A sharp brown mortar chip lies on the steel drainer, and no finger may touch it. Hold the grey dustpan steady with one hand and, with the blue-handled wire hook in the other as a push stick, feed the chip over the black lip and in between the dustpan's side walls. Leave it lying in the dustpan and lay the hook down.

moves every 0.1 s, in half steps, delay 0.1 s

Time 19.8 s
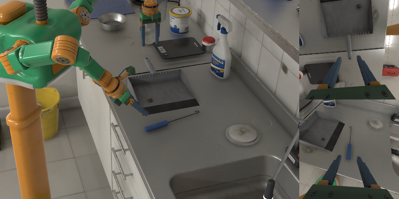C535 R503768615557576531550498413050e443685574 L509759719500600500405500469050e458689724

hold
hold
hold
L496498499
hold
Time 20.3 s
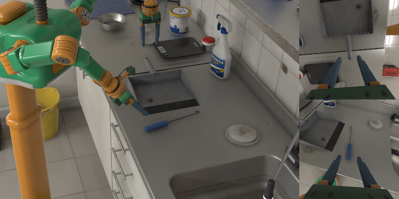C535 R503768615557576531550498413050e443685574 L509759719500600500405500469050e458689724

done
